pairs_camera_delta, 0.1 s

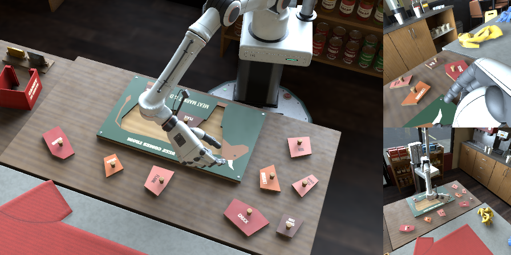R 96 90 1737, 73 29 61, 21 76 -61, 27, tips 22 33 177, 21 101 178, 9 62 104, -14 56 93, -30 56 84. Base. Camera 1487, 1 -63 -78

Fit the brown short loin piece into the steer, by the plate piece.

position x=+31 y=+35 z=-27 rotation rx=-0.3 ry=+2.6 rz=+3.7 grip=-1 thumb thumb_x=+0 thumb_y=+0 thumb_z=+0 index index_x=+0 index_y=+0 index_z=+0 middle middle_x=+0 middle_y=+0 middle_z=+1 ring ring_x=+0 ring_y=+1 ring_z=+1 little little_x=+0 little_y=+0 little_z=+0
